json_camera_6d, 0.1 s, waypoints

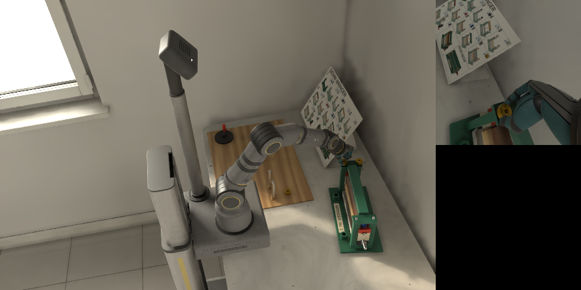R 507 66 1842, 11 73 67, 85 -42 32, 9, tips 6 25 103, 15 54 105, 5 37 53. Base. Camera 2283, -12 -73 -67
{"arm": {"position": [0.507, 0.066, 1.842], "rotation": [-0.518, -0.534, 0.669, 0.848, -0.422, 0.320], "gripper": 0.009, "thumb": [0.006, 0.025, 0.103], "index": [0.015, 0.054, 0.105], "middle": [0.005, 0.037, 0.053]}, "base": [0.000, 0.000, 0.000]}

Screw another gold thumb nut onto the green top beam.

{"arm": {"position": [0.507, 0.067, 1.840], "rotation": [-0.391, -0.589, 0.707, 0.914, -0.342, 0.220], "gripper": 0.000, "thumb": [0.020, 0.063, 0.081], "index": [0.021, 0.016, 0.080], "middle": [0.005, 0.038, 0.053]}, "base": [0.000, 0.000, 0.000]}
